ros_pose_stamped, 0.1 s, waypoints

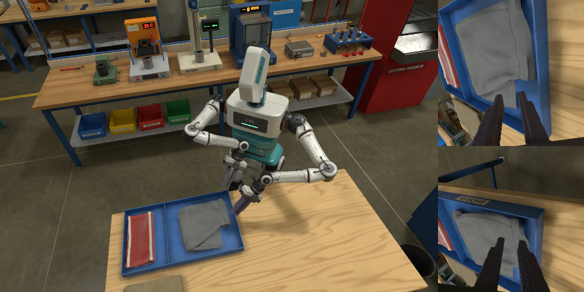R 399 -36 118, 63 -13 -77, -36 82 -44, 23. L 543 89 120, 56 -42 -72, -46 57 -68, 25. Base. Camera 1241 411 1386, -62 -35 -70, -45 89 -4
right_pose: {position: {x: 0.3989, y: -0.0362, z: 0.1178}, orientation: {x: -0.254, y: 0.905, z: -0.160, w: 0.302}}
right_gripper: {position: 0.0232}
left_pose: {position: {x: 0.5430, y: 0.0892, z: 0.1200}, orientation: {x: -0.339, y: 0.863, z: -0.318, w: 0.197}}
left_gripper: {position: 0.0249}
base: {forward: 0.0000, left: 0.0000, turn_left: 0.000}

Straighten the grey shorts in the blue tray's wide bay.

right_pose: {position: {x: 0.3944, y: -0.0362, z: 0.1318}, orientation: {x: -0.254, y: 0.905, z: -0.157, w: 0.304}}
left_pose: {position: {x: 0.5412, y: 0.0927, z: 0.1320}, orientation: {x: -0.342, y: 0.863, z: -0.314, w: 0.200}}
